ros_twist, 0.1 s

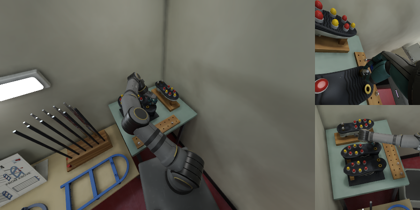R 509 5 936, 0 0 -100, -61 -79 0, 6, tips 4 27 103, 15 54 105, 5 38 52. Base. Camera 15 134 1490, 63 -21 -75, -32 -95 0

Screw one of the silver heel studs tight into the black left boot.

twist: {linear: {x: 0.001, y: 0.002, z: 0.057}, angular: {x: 0.00, y: 0.00, z: 0.00}}
gripper: {position: 0.009}
thumb: {thumb_x: 0.010, thumb_y: -0.030, thumb_z: 0.000}
index: {index_x: 0.000, index_y: 0.020, index_z: 0.001}
middle: {middle_x: 0.000, middle_y: 0.000, middle_z: 0.000}
cmd_vel: {linear: {x: 0.000, y: 0.000}, angular: {z: 0.00}}
